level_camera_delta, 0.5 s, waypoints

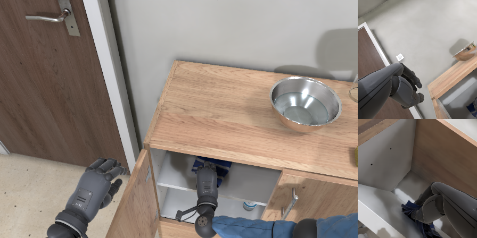R 68 931 569, 7 60 79, 5 -80 60, 0, tips 16 36 124, 24 51 125, 6 51 125, -13 47 120. L -156 624 363, 29 64 71, -24 77 -59, 12, tips 17 -32 124, 25 -61 124, 6 -61 124, -14 -61 121. Camera 1513, -2 75 66, 100 2 0

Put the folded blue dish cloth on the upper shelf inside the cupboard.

R497507493498496500500t502513496i499492497m500495498r500500500 L500500500500500500501t500500500i500500500m500500500r500500500
